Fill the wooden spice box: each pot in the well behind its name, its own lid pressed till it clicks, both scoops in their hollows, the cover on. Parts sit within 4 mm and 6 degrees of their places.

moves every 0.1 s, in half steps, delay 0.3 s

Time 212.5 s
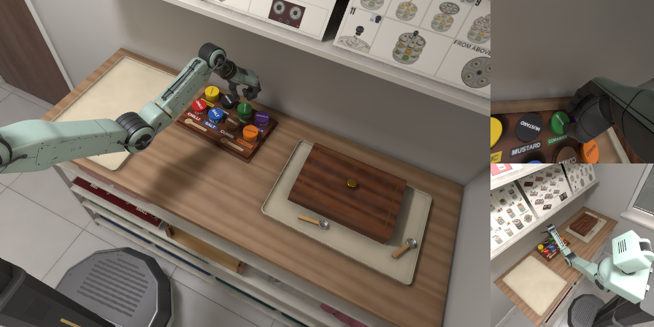C557 R504742482499600500593501536019t520539648i530577649m508577649r487548579e422711407

B450499528
B446498532
Rt500499500 B443498534
B440498534
B439498534
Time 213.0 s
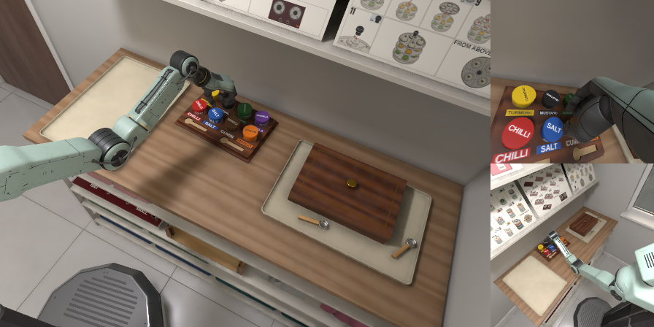C557 R479742472500600500589500546025t519534649i531578650m508579650r487548579e405711389

B439498535
R500500500 B440498535
B443498534
B446498531
B450499528
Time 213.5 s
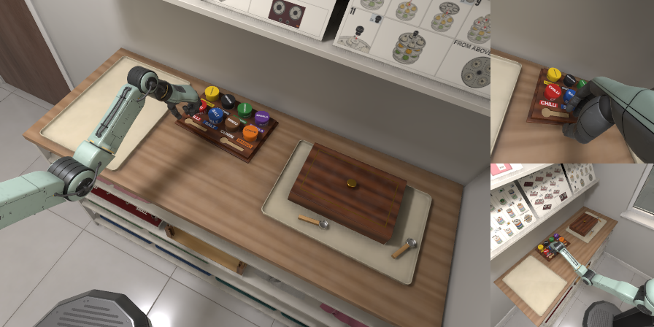C557 R449741455500600500582500558026t519534648i531578650m508579650r487548579e387711362

B456499525
B462499523
R500502503 B469499519
R503502502 B476499513
B484500508
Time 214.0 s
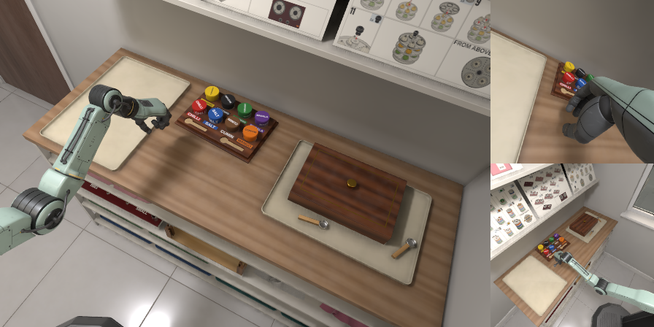C557 R426741438500600500575500566026t519534648i531578650m508579650r487548579e375711340

B492500504
B498500501
B500500496
B500500489
B500500483
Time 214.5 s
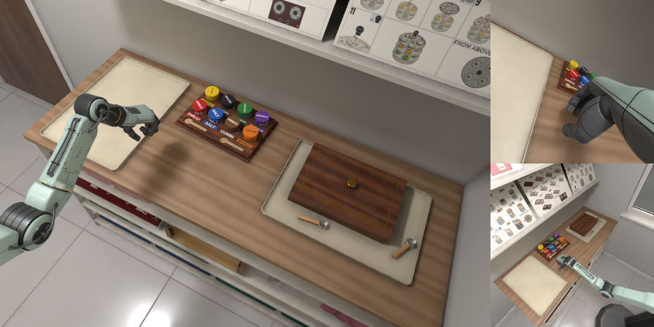C557 R422741433500600500573500568026t519534648i531578650m508579650r487548579e373711333

B500500477
R502500497 B500500472
B500500466
B500500462
B500500457
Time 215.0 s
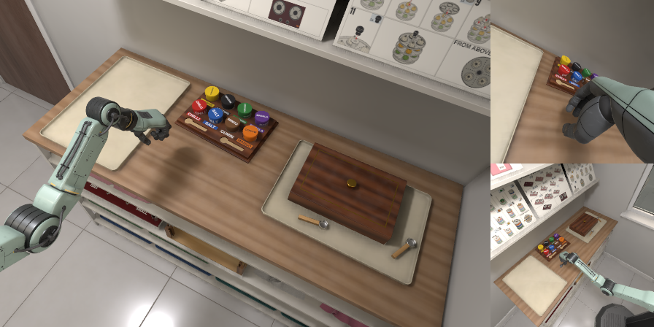C557 R436741427500600500578500563026t519534648i531578650m508579650r487548579e380711330

R501500498 B500500452
B500500448
B500500445
B500500442
R501498498 B500500439
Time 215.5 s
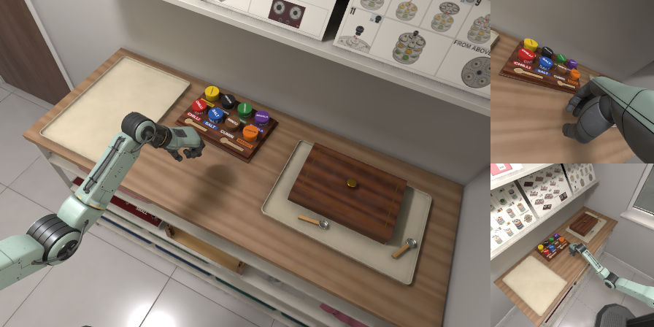C557 R468742408500600500588500548026t519534648i531578650m508579650r487548579e396711323

B500500437
B500500435
R500500500 B500500433
B500500431
B500500431
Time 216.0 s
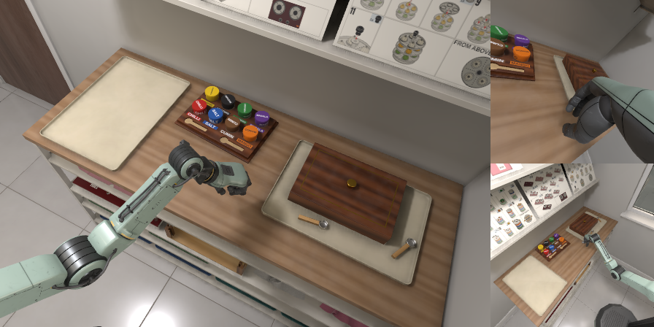C557 R505742373500600500597500526026t519534648i531578650m508579650r487548579e415711308

B500500432
B500500433
B500500433
B500500435
B500500436
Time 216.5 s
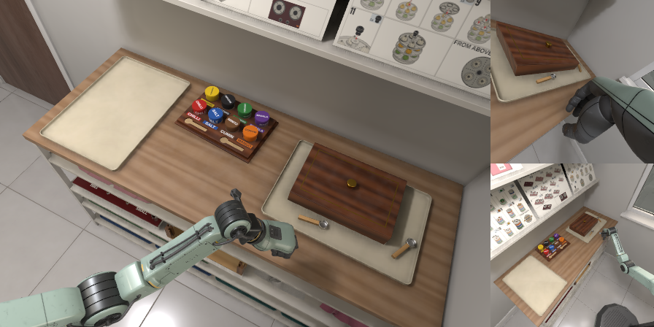C557 R536742326499600500600501500026t519534648i531578650m508579650r487548579e432711286

B500500439
B500500442
R499500502 B500500446
B500500449
B500500452
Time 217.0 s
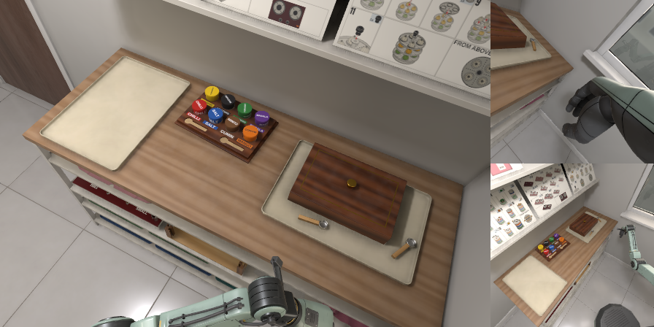C557 R552742276500600500597501476026t519534648i531578650m508579650r487548579e441711263

B500500457
B500500462
R500500503 B500500467
B500500472
B500500477
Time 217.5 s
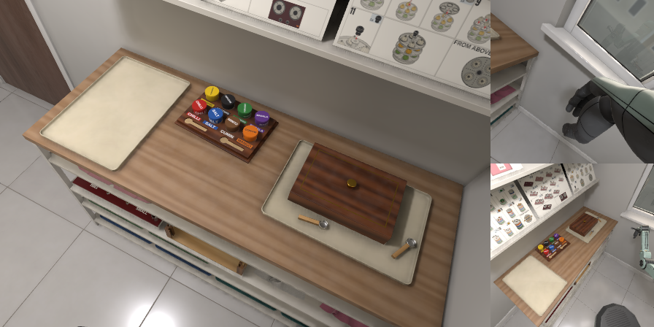C557 R556742239500600500591500459026t519534648i531578650m508579650r487548579e445711246

R499498502 B500500483
R499498504 B500500489
B500500494
B502500499
B507500503
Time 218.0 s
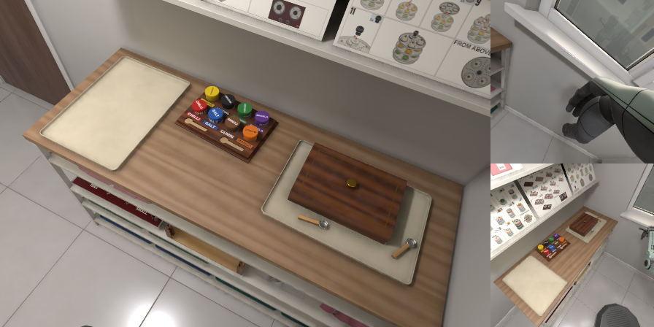C557 R556741223500600500588500452026t519534648i531578650m508579650r487548579e445711238

B515500506
B524500509
B531500511
B537500513
B543500515
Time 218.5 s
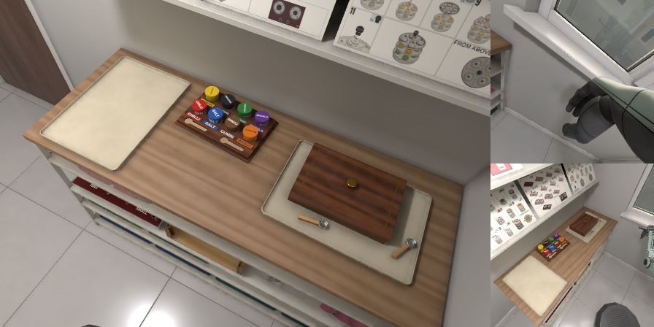C557 R561741227500600500588500453026t519534648i531578650m508579650r487548579e451711241

R500500500 B548501517
B553501519
B557501518
B559501518
B561501520
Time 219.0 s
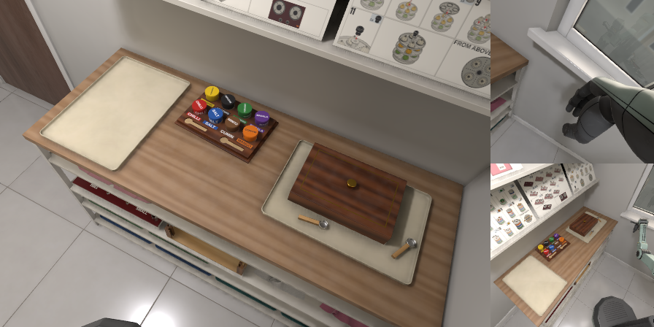C557 R585741249500600500591500458026t519534648i531578650m508579650r487548579e474711256

B562501520
B561501520
B560501520
B558501519
B554501517
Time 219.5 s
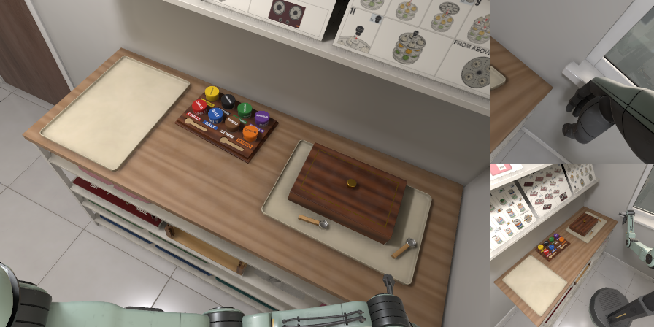C557 R615742279500600500594500465026t519534648i531578650m508579650r487548579e503711278

B549501516
B545501514
B540500512
B533500510
B526500509
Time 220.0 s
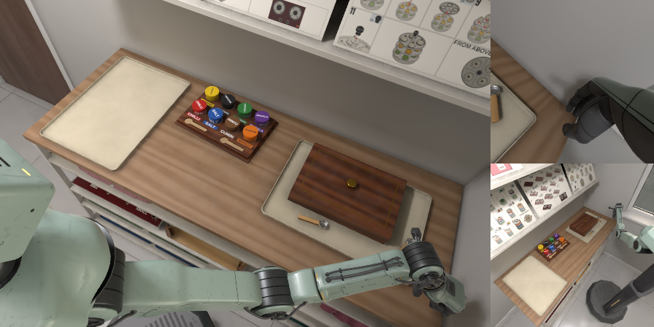C557 R638742308500600500596500471026t519534648i531578650m508579650r487548579e527711300

B518500507
B511500504
hold
hold
hold
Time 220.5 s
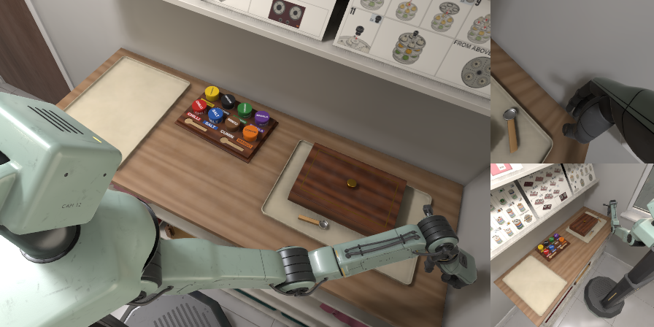C557 R648742321499600500597501474026t519534648i531578650m508579650r487548579e537711309

hold
hold
R498506509500502500500
R493512518500506500500
R488520531500516500500
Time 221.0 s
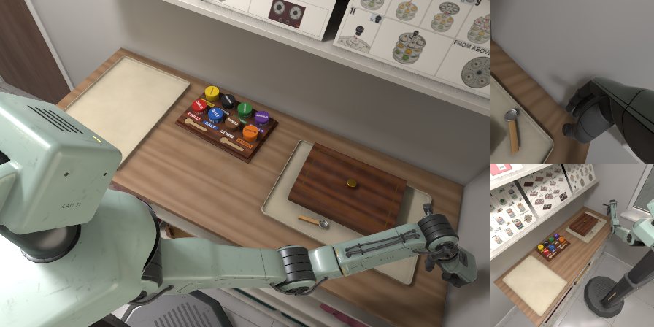C557 R648742321500600500597500474026t519534648i531578650m508579650r487548579e537711309

R486528543500526500500
R486532550500532500500
R486532550498532499500
R485532547497532500500
R484534546499532502500
